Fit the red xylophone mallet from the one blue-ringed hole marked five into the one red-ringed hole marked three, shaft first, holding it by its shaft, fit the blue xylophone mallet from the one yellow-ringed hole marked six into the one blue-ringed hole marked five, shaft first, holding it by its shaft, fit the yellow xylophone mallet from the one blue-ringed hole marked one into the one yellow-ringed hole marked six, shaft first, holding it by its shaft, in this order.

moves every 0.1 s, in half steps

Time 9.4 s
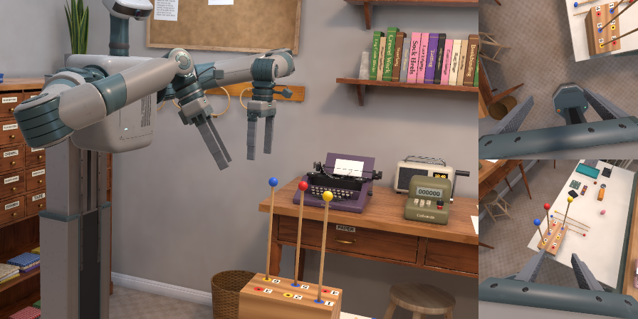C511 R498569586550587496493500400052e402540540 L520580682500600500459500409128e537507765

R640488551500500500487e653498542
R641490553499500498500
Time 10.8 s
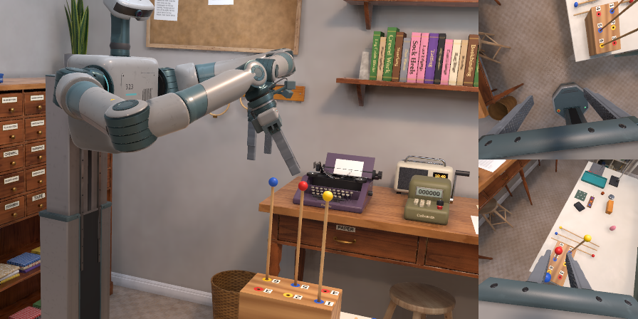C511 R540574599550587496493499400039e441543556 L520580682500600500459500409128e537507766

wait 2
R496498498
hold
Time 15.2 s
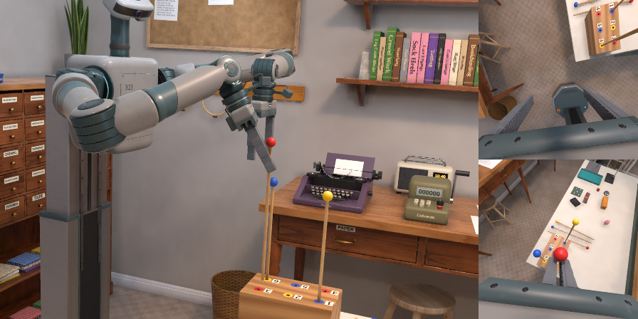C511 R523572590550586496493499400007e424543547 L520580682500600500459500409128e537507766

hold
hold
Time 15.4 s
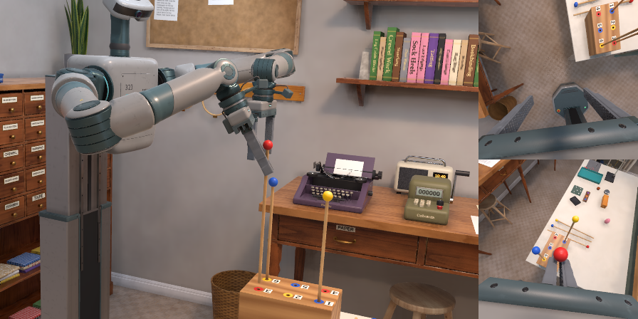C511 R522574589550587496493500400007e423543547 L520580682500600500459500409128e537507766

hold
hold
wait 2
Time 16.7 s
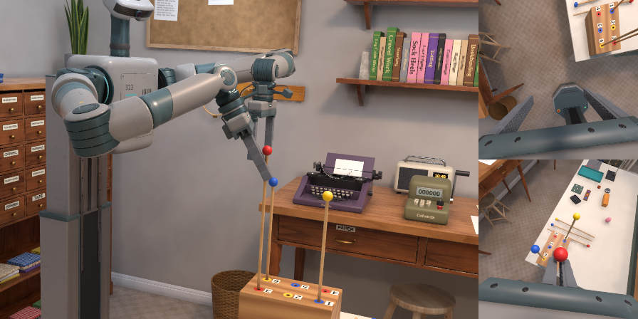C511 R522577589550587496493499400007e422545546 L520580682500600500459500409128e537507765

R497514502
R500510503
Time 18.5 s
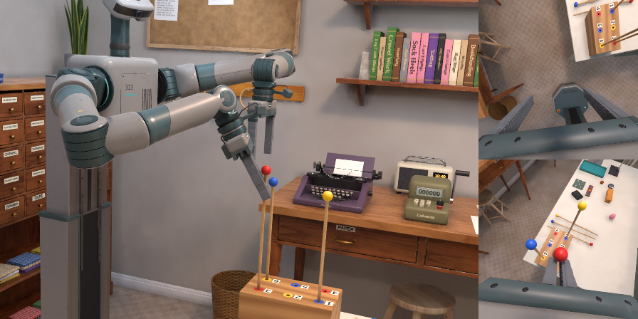C511 R522591589550587496493499400007e420552547 L520580682500600500459500409128e537507765

R497560502
R497544502
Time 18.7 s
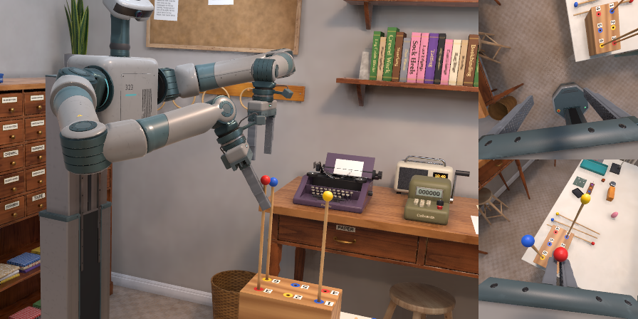C511 R522597589550587496493500400007e419555547 L520580682500600500459500409128e537507765

R497526502
hold
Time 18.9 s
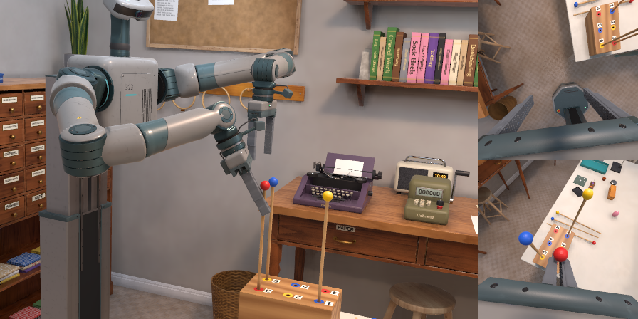C511 R522600589550587496493499400007e418556547 L520580682500600500459500409128e537507765

hold
hold
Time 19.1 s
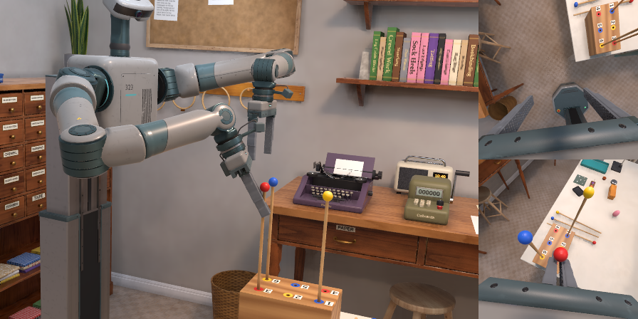C511 R522600589550587496493499400007e418557547 L520580682500600500459500409128e537507765

hold
R498498501500500500532
hold
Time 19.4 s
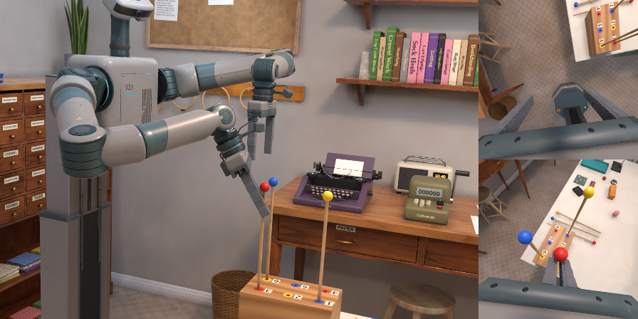C511 R522600589550587496493499400007e418557547 L520580682500600500459500409128e537507765

hold
hold
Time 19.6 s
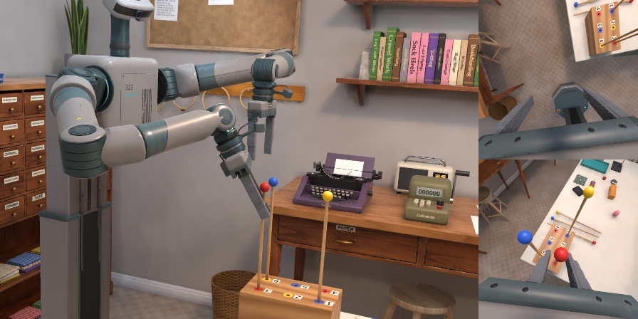C511 R522600589550587496493499400039e418557547 L520580682500600500459500409128e537507765

R497488502
R492470503
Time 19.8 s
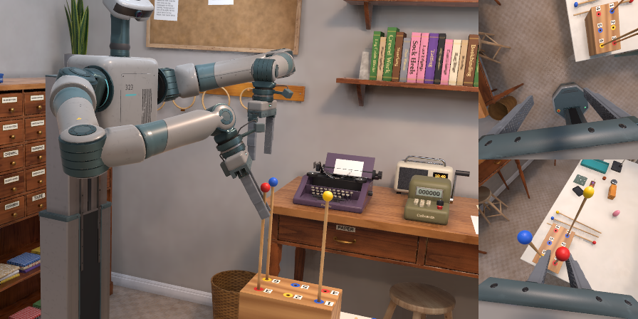C511 R522600589550587496493499400039e418557547 L520580682500600500459500409128e537507765

R485440504
R481410505
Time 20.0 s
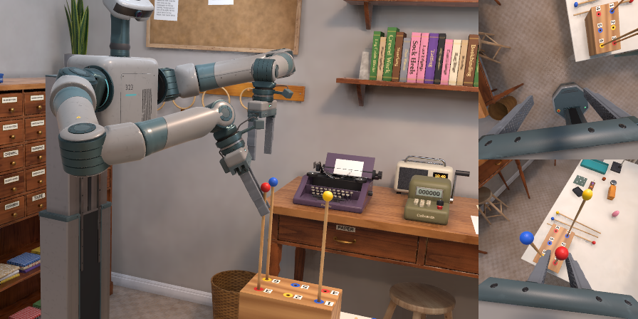C511 R521597590550587496493500400039e418555547 L520580682500600500459500409128e537507765

R475388504
R474376505500498500500
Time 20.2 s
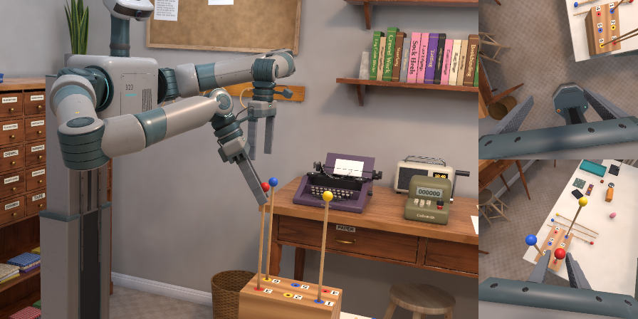C511 R520589590550586496493500400039e418551546 L520580682500600500459500409128e537507765

R477378515500494500500
R487386535500488500500
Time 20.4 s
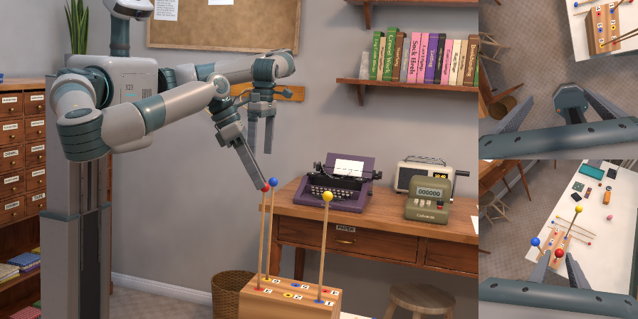C511 R518579590550586496493500400039e418546545 L520580682500600500459500409128e537507765

R502416559500484500500
R517456578500482500500
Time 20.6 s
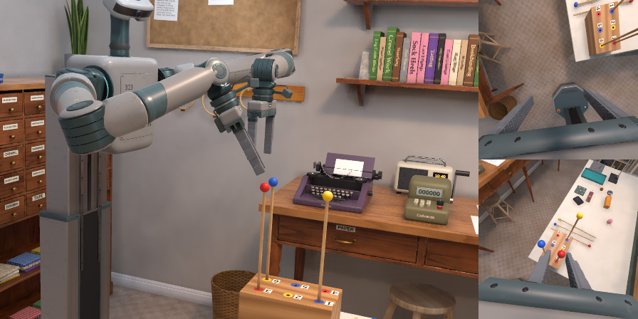C511 R517572593550586498497500400039e421543546 L520580682500600500459500409128e537507765

R525494579500484500500
R525522569500486500500
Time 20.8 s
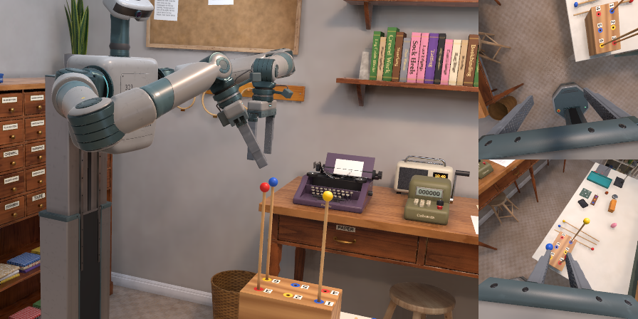C511 R519570600550586501502500400039e425542547 L520580682500600500459500409128e537507765

R516528548500490500500
hold
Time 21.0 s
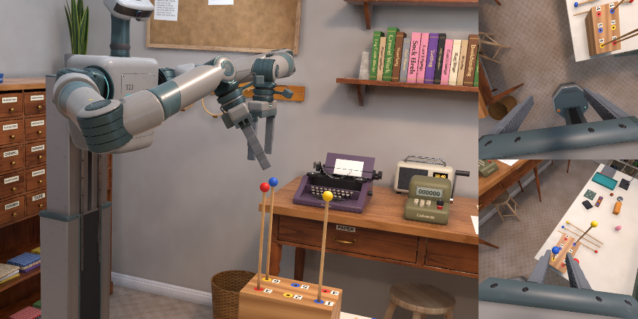C511 R521572604550586502505499400039e428543549 L520580682500600500459500409128e537507765

R500510513
hold
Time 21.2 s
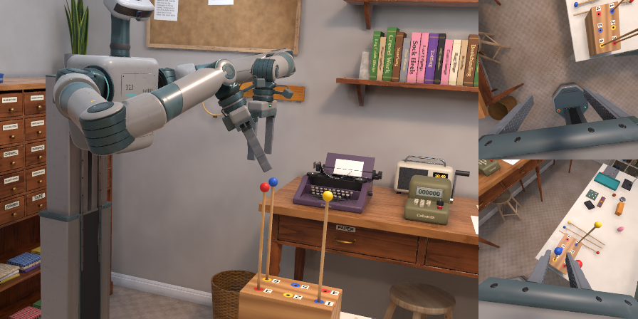C511 R522574605550586503506499400039e429544549 L520580682500600500459500409128e537507765

hold
R500498503
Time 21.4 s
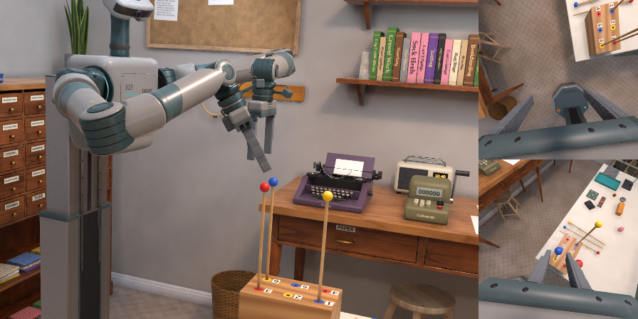C511 R521574605550586503506500400039e429544549 L520580682500600500459500409128e537507765

hold
hold
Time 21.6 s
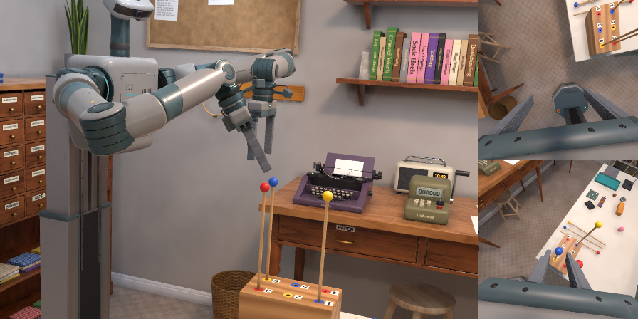C511 R522574606550586503506500400039e429544549 L520580682500600500459500409128e537507765

R504522502
R510548500
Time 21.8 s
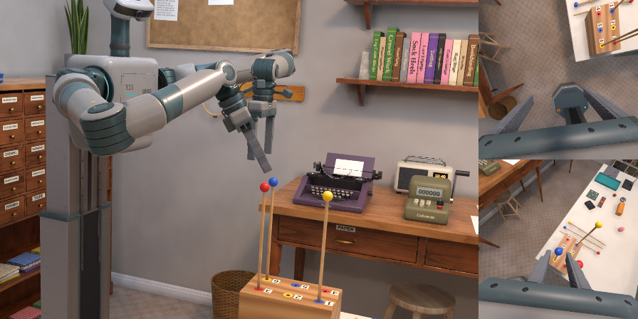C511 R522575606550586503506500400039e429544549 L520580682500600500459500409128e537507765

R517580499
R523596500
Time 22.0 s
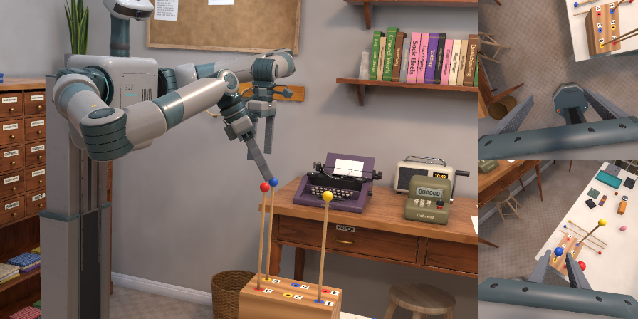C511 R524582605550587503506500400039e429547550 L520580682500600500459500409128e537507765

R524602502
R522598503500500500500
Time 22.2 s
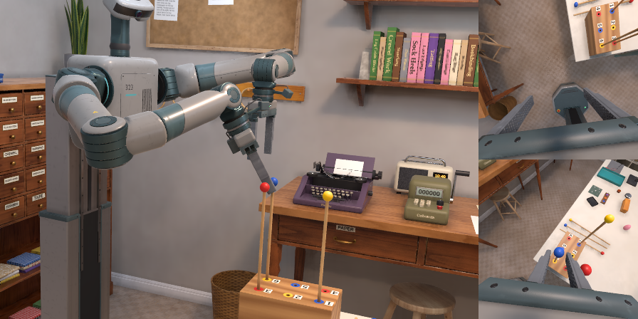C511 R526590605550587503506500400039e429552551 L520580682500600500459500409128e537507765

R520580503
R515562503
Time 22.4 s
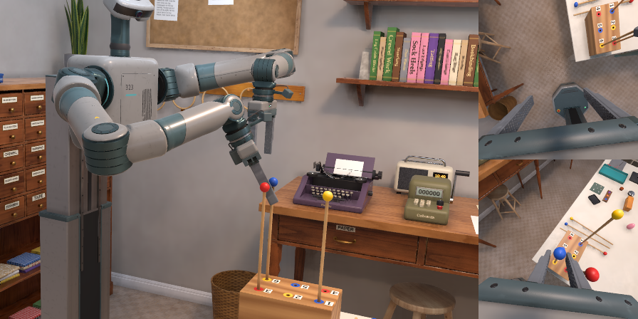C511 R527597605550587503506500400039e429556552 L520580682500600500459500409128e537507765

R510538503
hold
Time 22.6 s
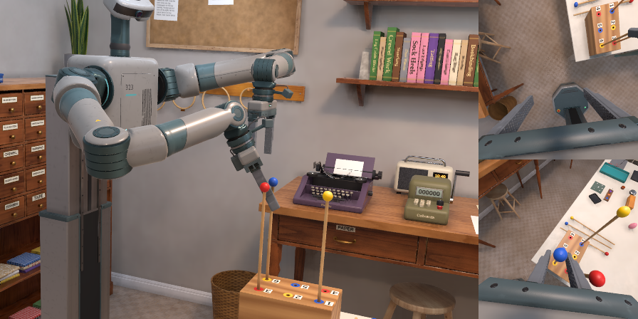C511 R528599606550587503506500400039e429558552 L520580682500600500459500409128e537507765

hold
hold
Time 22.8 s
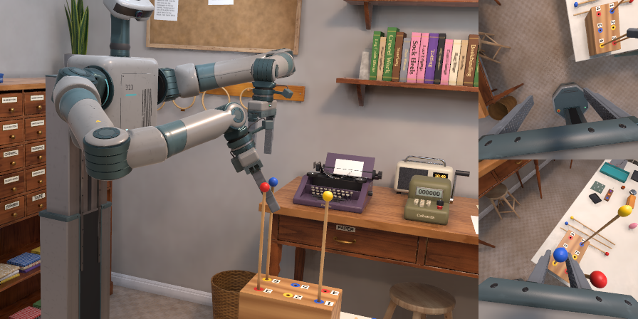C511 R528600606550587503506500400039e429558552 L520580682500600500459500409128e537507765

hold
R497498502500500500461
hold
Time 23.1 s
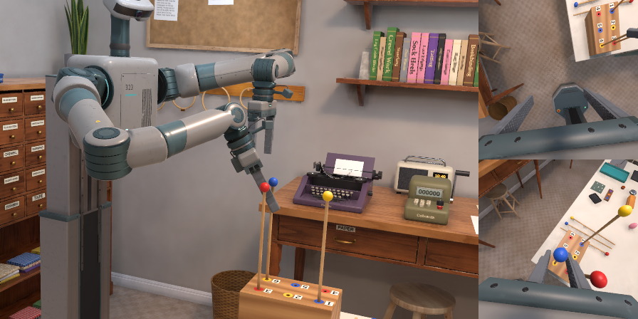C511 R528600606550587503506500400024e429558552 L520580682500600500459500409128e537507765

hold
hold
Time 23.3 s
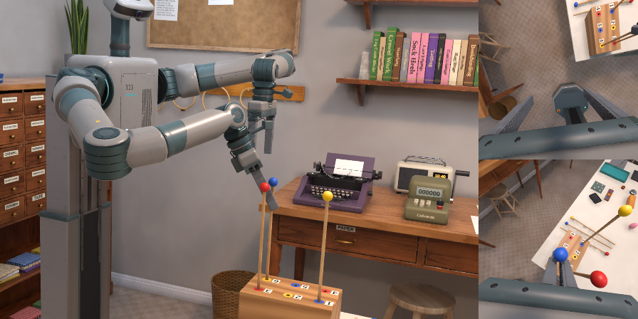C511 R528600606550587503506500400007e429558552 L520580682500600500459500409128e537507765

R498496501
R498482501
R498466501
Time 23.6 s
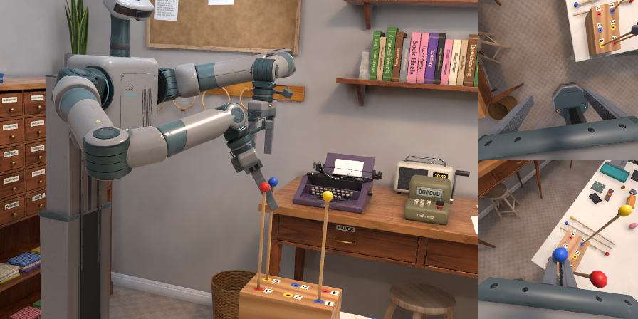C511 R528600606550587503506500400007e429558552 L520580682500600500459500409128e537507765

R498438501
R498416501
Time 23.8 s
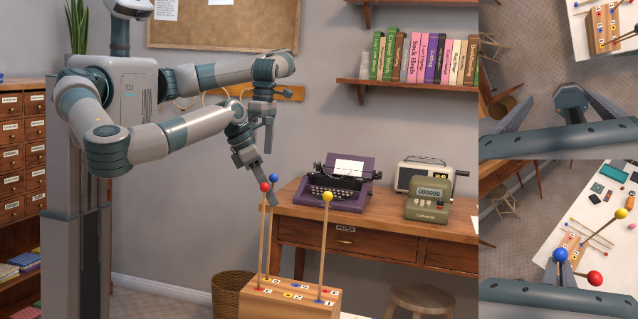C511 R528596606550587503506500400007e430556552 L520580682500600500459500409128e537507765

R497398502
R498392501
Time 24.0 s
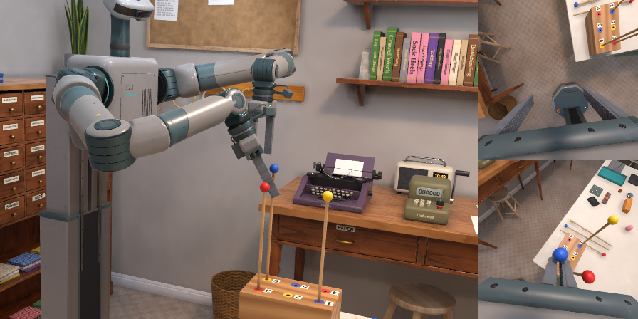C511 R528589605550587503506500400007e431552552 L520580682500600500459500409128e537507765

R497396502
R501404502
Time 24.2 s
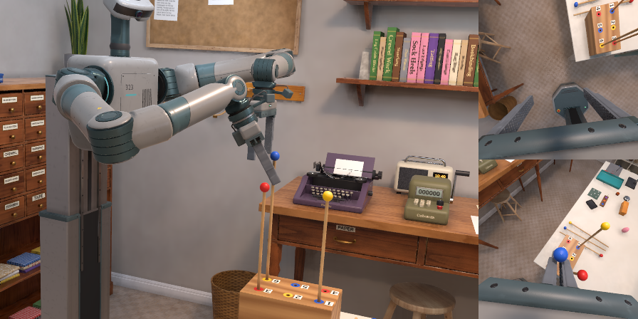C511 R528581606550587503506500400007e432548552 L520580682500600500459500409128e537507765

R513422497
R530440490
